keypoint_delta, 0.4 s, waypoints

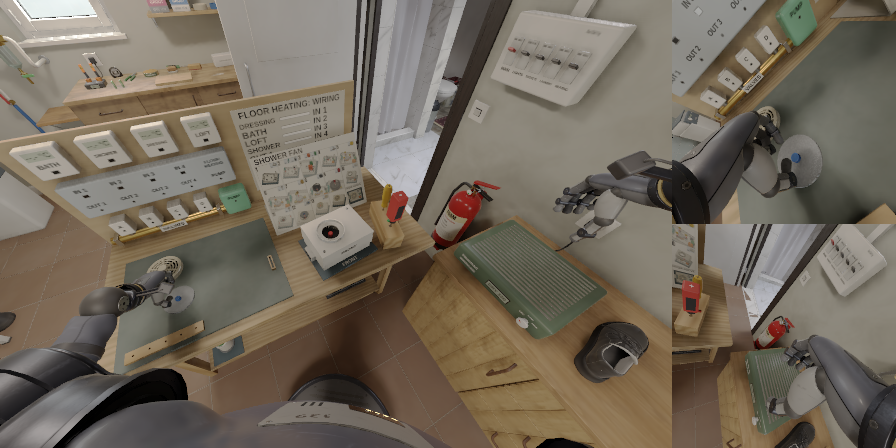R 455 329 284, -1 100 0, 27 0 96, 61, tips 16 9 124, 21 85 125, 4 85 125, -13 85 122, -27 87 109. L -502 665 277, 0 100 0, 30 0 -95, 13, tips 17 -27 106, 17 -67 107, 6 -43 74, -10 -40 66, -21 -39 59. Base. Head 8 50. Camera 717, 0 77 64, 100 0 0

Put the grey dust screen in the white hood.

R500500500499500496501500504t500500500r500500500l500499500 L499541499498500503501501494t500500500i500500501m500500500r500500500l500500500 B500500500
